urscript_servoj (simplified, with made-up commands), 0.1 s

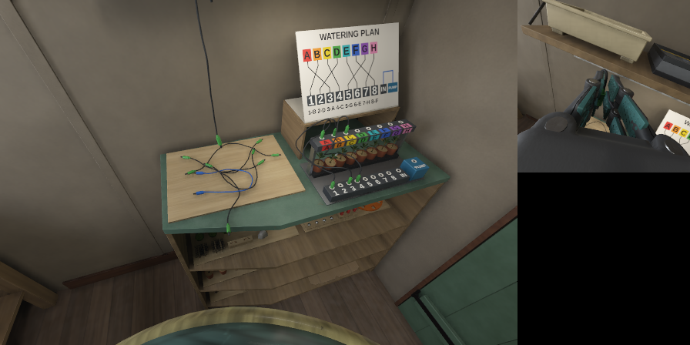R joints 133 27 86 116 61 44 78, 639 207 1488, 70 67 -26, 69 -72 -1, 10. Torso joints 668. Base. Camera 131 16 1520, 70 14 -70, 20 -98 0
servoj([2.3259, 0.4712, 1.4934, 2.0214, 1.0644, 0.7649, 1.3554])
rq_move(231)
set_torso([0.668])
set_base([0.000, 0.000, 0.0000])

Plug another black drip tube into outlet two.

rq_move(255)
set_base([0.000, 0.000, -0.0002])
